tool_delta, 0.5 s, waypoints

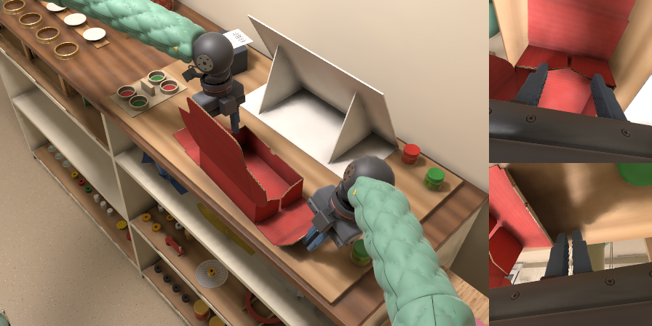R 144 889 630, -39 92 2, 52 24 -82, 7. L -40 856 911, 9 99 -11, 80 0 60, 57. Base. Camera 939, 1 72 69, 100 -1 0

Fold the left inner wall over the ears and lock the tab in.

R483434466496495501545 L501498512502500500498 B500500500
